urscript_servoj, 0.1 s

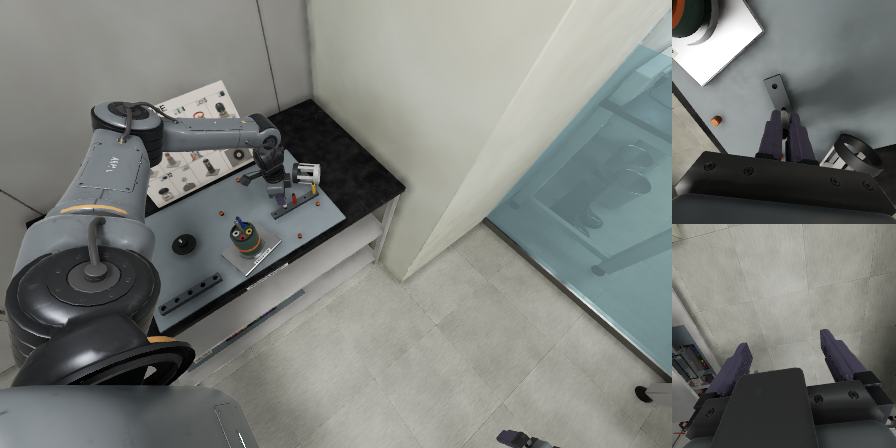R joints 4 1 7 95 1 -100 -8, 455 -301 837, 0 0 -100, 0 -100 0, 94. L joints 52 78 -83 76 -59 0 57, 366 613 857, 1 0 -100, 50 87 0, 12. Torso joints 508. Base. Head 55 59. Camera 199 55 1625, 29 41 -86, 82 -58 0
servoj([0.0754, 0.0112, 0.1265, 1.6665, 0.0125, -1.7428, -0.1393]) # right
rq_move(0) # right
servoj([0.9032, 1.3568, -1.4401, 1.3187, -1.0224, -0.0036, 1.0025]) # left
rq_move(224) # left
set_torso([0.508])
set_base([0.000, 0.000, 0.0000])
set_head([0.9541, 1.0367])

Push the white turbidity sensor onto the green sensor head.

servoj([0.9424, 1.4505, -1.3956, 1.4466, -1.1109, -0.0165, 1.0455]) # left
rq_move(255) # left
set_base([0.000, 0.000, 0.0002])
